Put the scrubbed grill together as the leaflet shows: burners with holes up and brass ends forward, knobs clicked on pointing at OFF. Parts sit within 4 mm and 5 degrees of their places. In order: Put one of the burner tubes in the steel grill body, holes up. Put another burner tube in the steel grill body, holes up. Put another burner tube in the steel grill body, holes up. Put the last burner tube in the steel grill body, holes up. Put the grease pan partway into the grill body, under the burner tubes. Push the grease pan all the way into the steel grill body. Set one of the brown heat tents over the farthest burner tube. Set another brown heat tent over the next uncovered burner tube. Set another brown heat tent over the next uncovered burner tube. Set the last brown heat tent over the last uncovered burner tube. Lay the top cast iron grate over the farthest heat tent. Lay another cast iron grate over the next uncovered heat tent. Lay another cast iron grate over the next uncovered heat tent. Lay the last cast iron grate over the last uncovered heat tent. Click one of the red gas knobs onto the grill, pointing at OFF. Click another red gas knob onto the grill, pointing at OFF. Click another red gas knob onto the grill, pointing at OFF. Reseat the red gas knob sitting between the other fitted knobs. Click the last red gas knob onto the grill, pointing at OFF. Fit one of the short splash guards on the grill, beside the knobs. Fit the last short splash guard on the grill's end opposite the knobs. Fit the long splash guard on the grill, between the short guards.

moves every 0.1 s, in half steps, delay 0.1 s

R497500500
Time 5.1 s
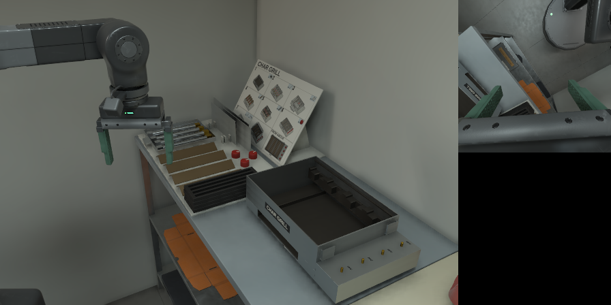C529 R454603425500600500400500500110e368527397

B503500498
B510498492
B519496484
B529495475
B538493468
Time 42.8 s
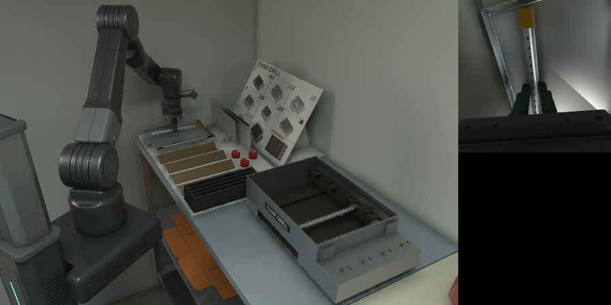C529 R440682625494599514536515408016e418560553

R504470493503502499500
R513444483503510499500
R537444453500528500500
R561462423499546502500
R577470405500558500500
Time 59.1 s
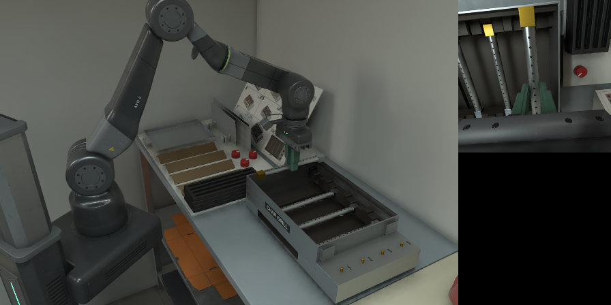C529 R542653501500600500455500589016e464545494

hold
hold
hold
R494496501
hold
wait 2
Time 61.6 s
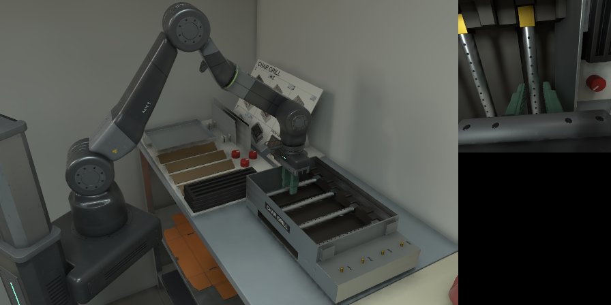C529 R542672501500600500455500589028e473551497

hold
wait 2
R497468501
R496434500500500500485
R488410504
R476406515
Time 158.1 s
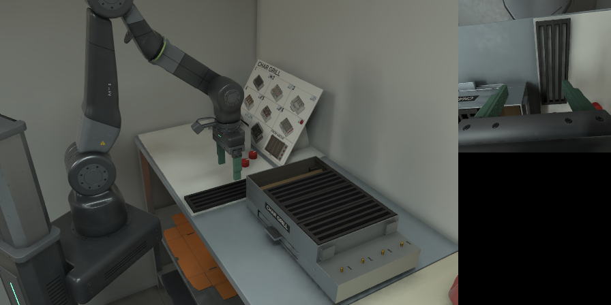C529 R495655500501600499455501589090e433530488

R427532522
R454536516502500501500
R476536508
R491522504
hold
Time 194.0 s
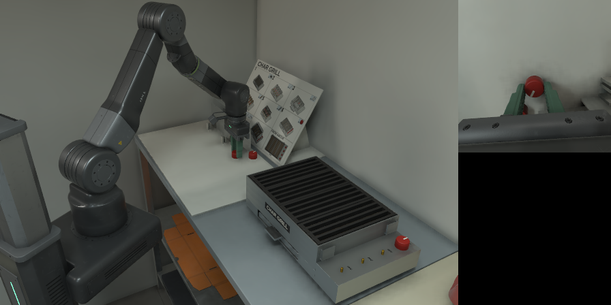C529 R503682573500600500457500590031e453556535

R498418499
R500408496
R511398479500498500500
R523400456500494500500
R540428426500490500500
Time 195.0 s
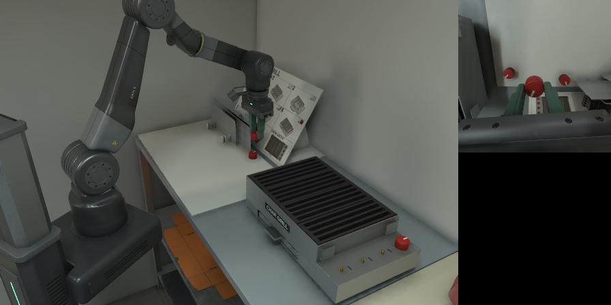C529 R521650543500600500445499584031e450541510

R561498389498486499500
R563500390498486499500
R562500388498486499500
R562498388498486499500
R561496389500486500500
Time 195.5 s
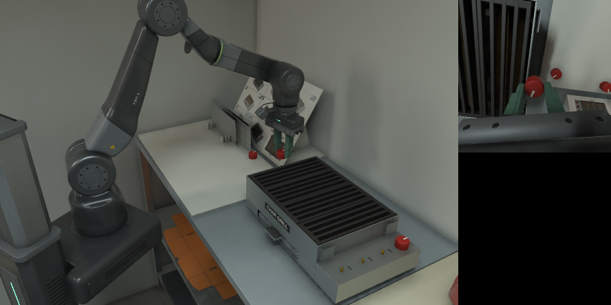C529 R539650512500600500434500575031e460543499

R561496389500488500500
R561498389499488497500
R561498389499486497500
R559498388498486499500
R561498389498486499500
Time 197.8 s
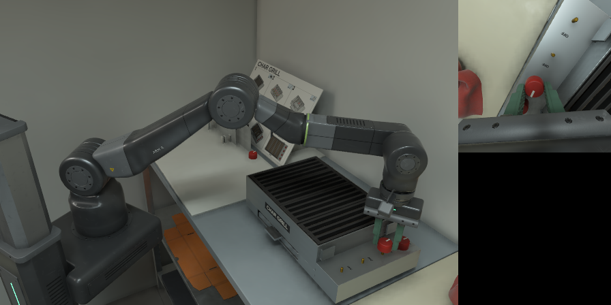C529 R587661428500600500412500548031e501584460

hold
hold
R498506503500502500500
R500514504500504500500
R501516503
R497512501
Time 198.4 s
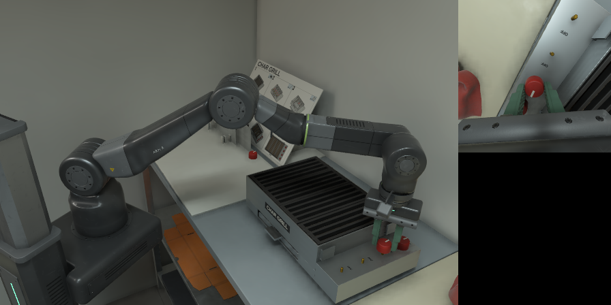C529 R587663429500600500413500549031e502584460

R497508501
hold
hold
hold
R496506500
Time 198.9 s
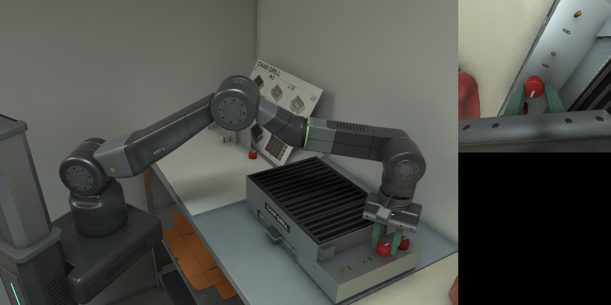C529 R587665429500600500413500549031e502585460

R496514500
R498518499
R498520499
hold
R498520499
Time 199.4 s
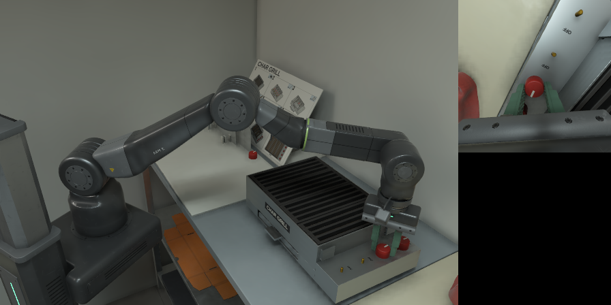C529 R587667429500600500413501549031e503586460

hold
hold
R497506498
R497496498
R497494498
hold
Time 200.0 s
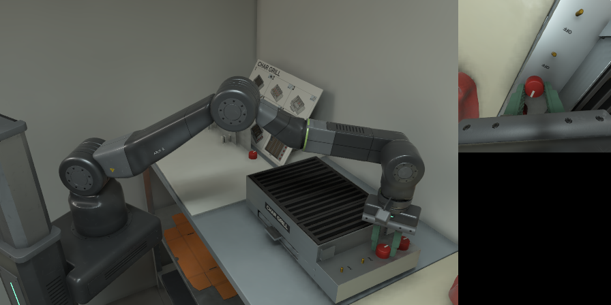C529 R587667429500600500413500549031e502586460

hold
R497494498500500500511
hold
hold
hold
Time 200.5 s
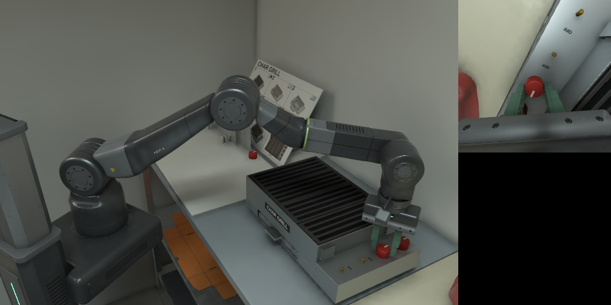C529 R587667429500600500413501549032e502585460

hold
hold
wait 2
R497470501
R498440503
R490422515500504500500
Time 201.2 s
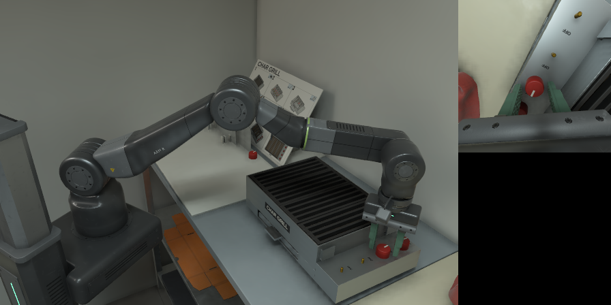C529 R587664429500600500413500549042e502585460

R481422530502508501500
R464442565500516500500
R447470594500522500500
R440486609500526500500
R440496609500528500500
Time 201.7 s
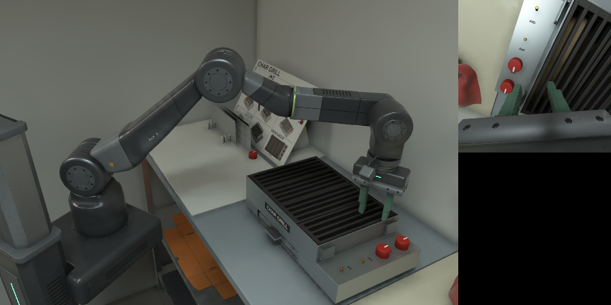C529 R580648443500600500419500559042e493569468

R442498610502526501500
R442498610502526501500
R440498609500526500500
R440498609500526500500
R440496609502526501500
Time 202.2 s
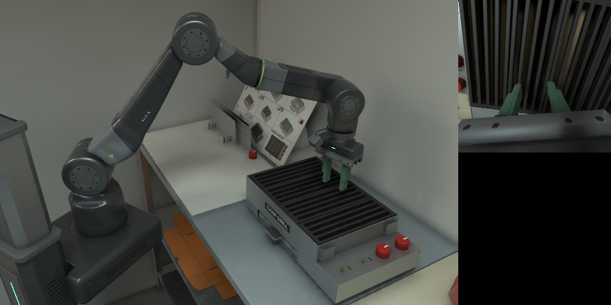C529 R564648473500600500437501577042e478553482

R440496609502526501500
R440498609500528500500
R440498609500528500500
R440498609502526501500
R440504606502526501500
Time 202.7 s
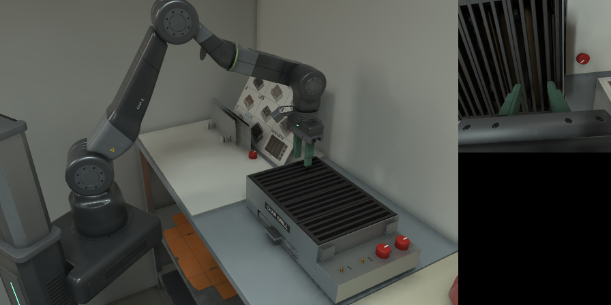C529 R548648504501600499459501591042e466546495

R444522599502524501500
R450542589502522501500
R464562565500516500500
R478570538500510500500
R489562517
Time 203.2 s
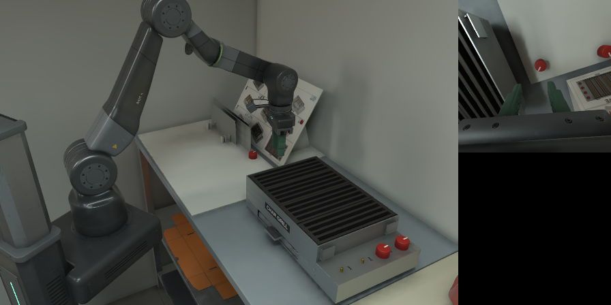C529 R535657529500600499479501598042e461546507

R495546504
R497524498
R497506498
hold
hold
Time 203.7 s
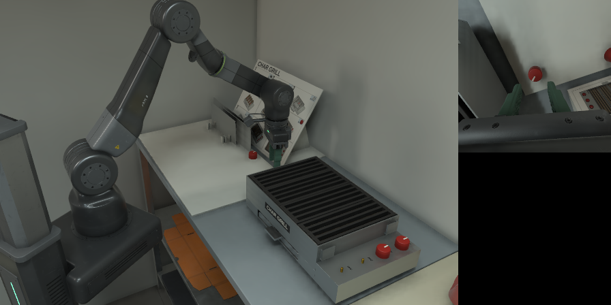C529 R534668531500600500481500598042e465550510

R497508501501522498500
R494518501501544498500
R493524500500556500500
R493528500500560500500
R493532500500550500500
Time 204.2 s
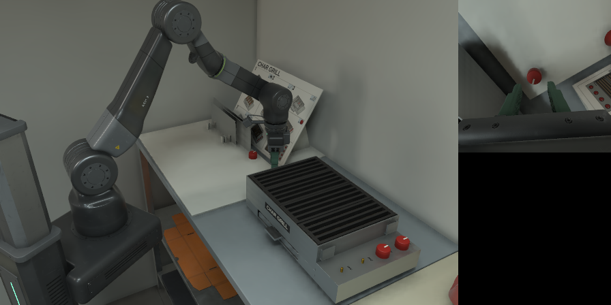C529 R533671532500600500509500600042e466551511

R493534500500536500500
R496538500500518500500
R498538499500506500460
R498522499500500500460
R497506498501500498460
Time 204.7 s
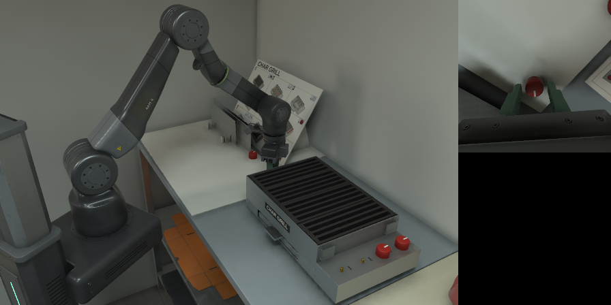C529 R532681532500600500537501593042e471556514

R496498500501500498464
hold
hold
hold
R498498499
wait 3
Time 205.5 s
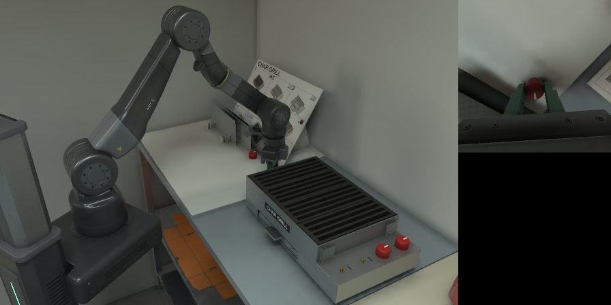C529 R532682532500600500537500593031e471556514

hold
R498472499
R498442499
R496422500
R497412498
R504400483500496500500
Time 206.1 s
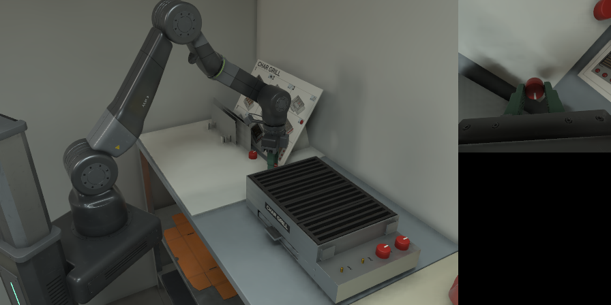C529 R532669532500600500537500593031e466551511

R514398464500492500500
R523424430499486502500
R533456403499478502500
R540480388500474500500
R542492385500474500500
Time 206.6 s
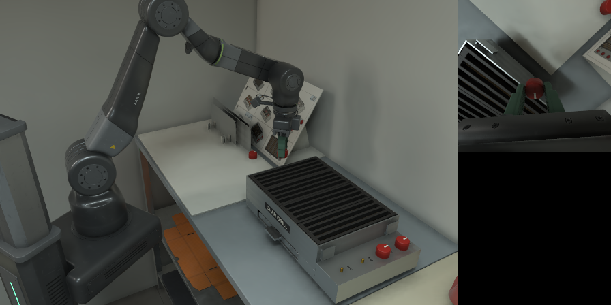C529 R539650514500600500524500597031e460544500

R540498385498476499500
R540498385498476499500
R540498385498474499500
R541498384498474499500
R541498384498476499500
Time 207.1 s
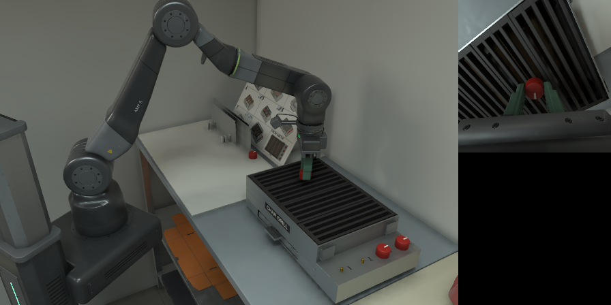C529 R551649482500600500499500600031e468546487

R540498385500476500500
R541496386500474500500
R541496386498474499500
R540498385498474499500
R540498385499476497500
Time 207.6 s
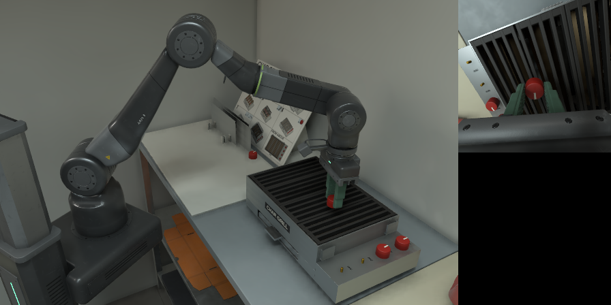C529 R563649450499600500475500597031e479554473

R540502388499476497500
R538508396498476499500
R526528422500482500500
R516546453500490500500
R507550478498496499500
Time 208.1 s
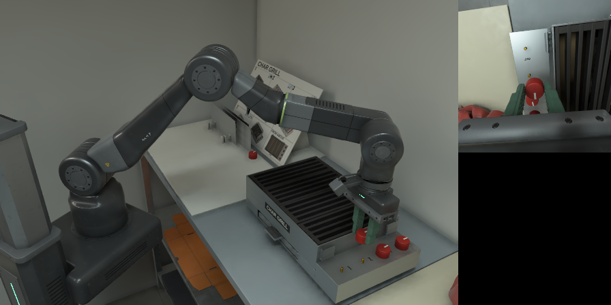C529 R573654423500600501456499590031e490567458

R500544496498498499500
R497524501
hold
R497498501
hold
hold
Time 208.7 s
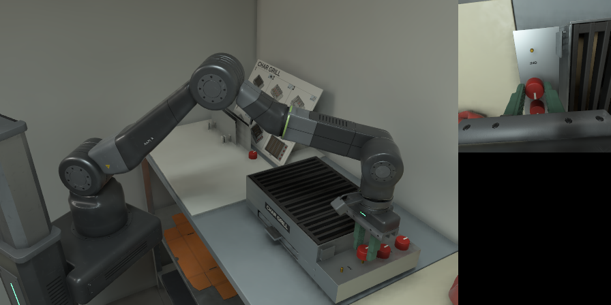C529 R573661422500600500455500589031e493572457

hold
R499506502
R499514502
R497516501
R497512501
R497508501
R497502501
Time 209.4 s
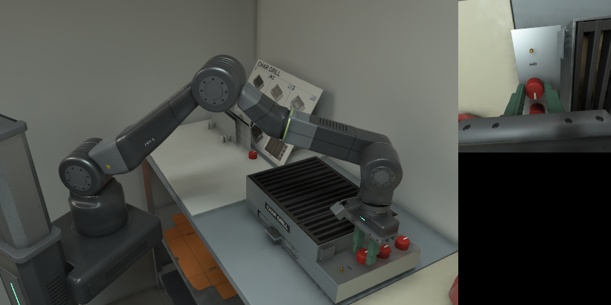C529 R574665422500600500455500589031e494573456

hold
hold
R497506501
R497516501
R499520502
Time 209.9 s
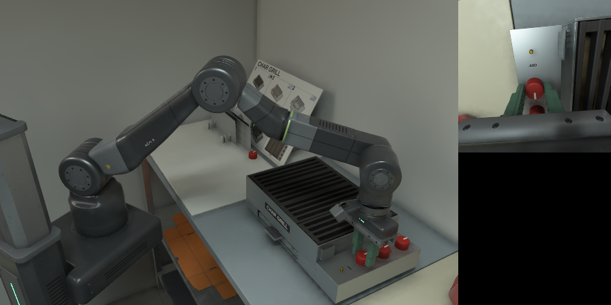C529 R573666422500600500455500589031e494573456

R497518501
R497520501
hold
hold
R497506501
R497496501
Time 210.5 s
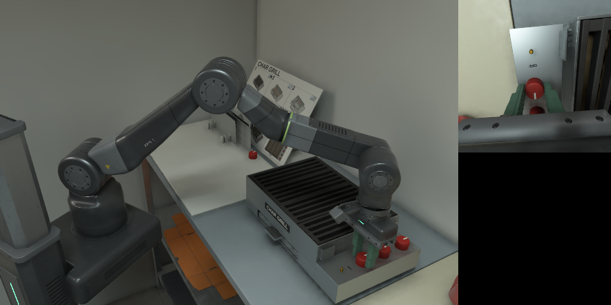C529 R574667422500600500455500589031e495574456

R497494501
hold
hold
R497494501500500500511
hold
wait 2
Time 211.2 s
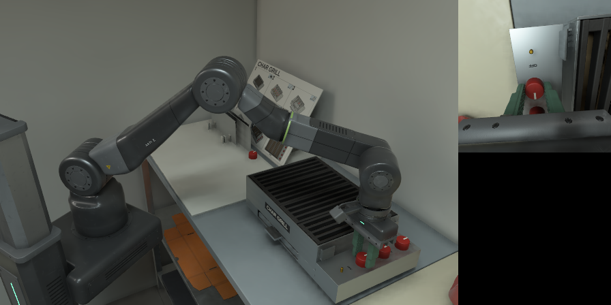C529 R574667422500600500455500589036e494573457

hold
hold
hold
R497498501
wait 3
R503476502
R512456508500498500500
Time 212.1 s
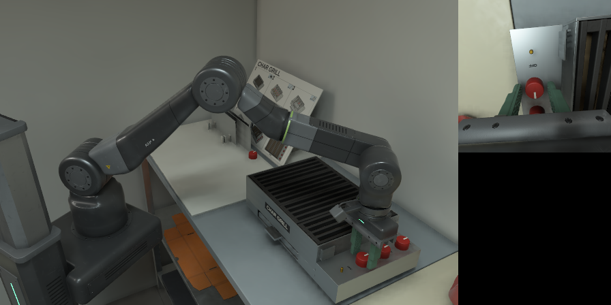C529 R573666422500600500455500589042e494573456

R535466520500496500500
R554490530500496500500
R556510531500496500500
R542518524500496500500
R520526513
